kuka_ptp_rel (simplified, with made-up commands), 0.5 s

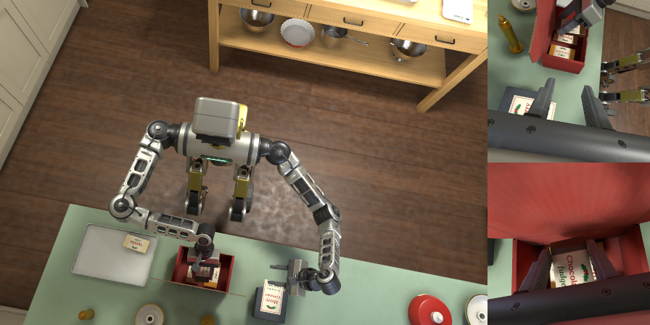R joints 92 15 -93 100 -126 83 85, 512 13 120, 60 3 -80, 6 -100 0, 52. L joints 69 49 -33 77 -71 107 -58, 481 257 242, -3 -70 -71, -100 4 0, 40. Torso joints 340. Base. Camera 561 74 1428, -37 2 -93, -13 99 8

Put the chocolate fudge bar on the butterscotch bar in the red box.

R: PTP_REL {A1 -0.52, A2 -8.02, A3 0.07, A4 -8.46, A5 -0.08, A6 2.97, A7 3.56}
R: GRIP(48.9)
